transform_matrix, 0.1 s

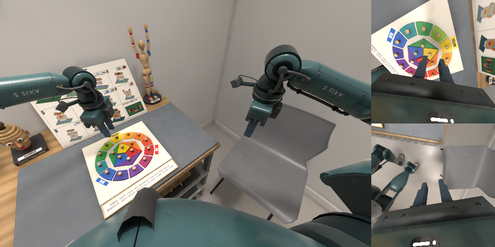R 352 -291 205, 0 1 -100, 71 -70 -1, 28. L 524 177 140, 2 1 -100, 98 -21 1, 28. Base. Camera 108 -20 533, 69 -17 -71, -24 -97 0
right matrix: 0.703 0.711 -0.004 0.352 0.711 -0.703 0.005 -0.291 0.001 -0.006 -1.000 0.205; gripper: 0.028
left matrix: 0.211 0.977 0.016 0.524 0.977 -0.211 0.009 0.177 0.012 0.014 -1.000 0.140; gripper: 0.028
base: 0.000 0.000 0.000

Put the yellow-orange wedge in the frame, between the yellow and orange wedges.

right matrix: 0.703 0.711 -0.003 0.352 0.711 -0.703 0.004 -0.291 0.001 -0.005 -1.000 0.205
left matrix: 0.469 0.883 0.000 0.470 0.883 -0.469 0.006 0.212 0.006 -0.003 -1.000 0.166
